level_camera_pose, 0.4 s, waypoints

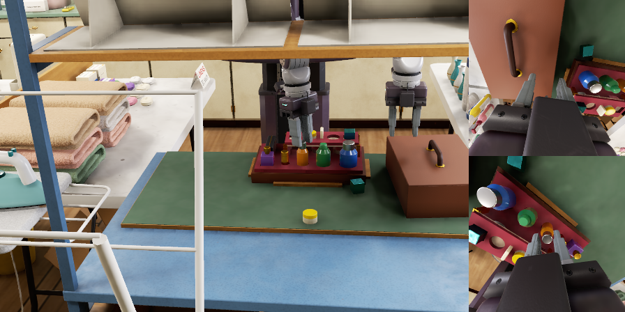R 143 627 1504, 7 99 -8, -78 0 -63, 28. L 392 592 1444, 0 100 0, -99 0 17, 45. Base. Camera 750, -2 40 91, 100 6 0
R536657626507599492422500437028 L598648611500600500401500517045 B500500500

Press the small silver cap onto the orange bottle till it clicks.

R536654626501600500422500437028
